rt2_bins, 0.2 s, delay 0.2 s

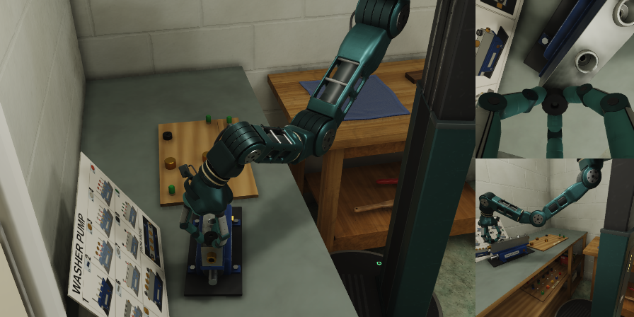R 458 433 154, 0 0 -100, -99 -16 0, 23, tips 0 -20 151, 17 10 151, -17 10 151. Base. Camera 333 1253 934, 6 -82 -57, -100 -7 -2

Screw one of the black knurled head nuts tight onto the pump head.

0 128 128 129 128 128 102 242 128 128 127 127 127 127 129 127 127 128 128 128
